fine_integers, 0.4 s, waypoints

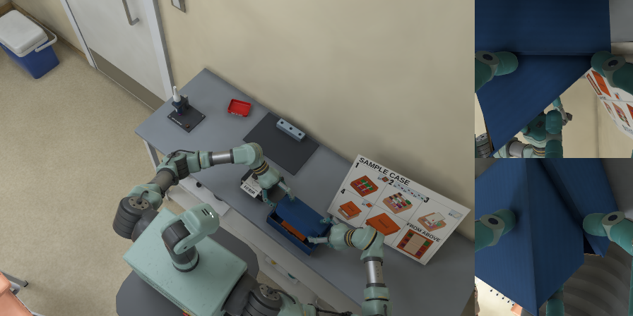R 445 -250 110, 1 60 -80, -91 -32 -25, 71, tips 0 -46 146, 33 19 146, -40 25 147. L 497 -61 105, -5 -75 -65, 89 26 -38, 74, tips 0 46 147, 38 -23 147, -39 -22 147. Base. Camera -120 -249 1533, 40 27 -87, 57 -82 1
44497,-24986,10975,-21479,13935,4574,7129,0,-4588,14565,3277,1905,14584,-3986,2518,14656,49665,-6078,10531,13523,21612,-10302,7399,0,4555,14662,3823,-2251,14656,-3912,-2237,14659,0,0,0

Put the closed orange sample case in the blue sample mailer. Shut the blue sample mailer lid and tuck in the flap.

43679,-25043,8753,-21423,12946,2127,7485,0,-4829,14561,3375,1889,14584,-4131,2708,14673,49717,-6203,9984,13557,21628,-10187,7822,0,4664,14682,4628,-1755,14658,-3935,-2310,14661,-5,-11,-2
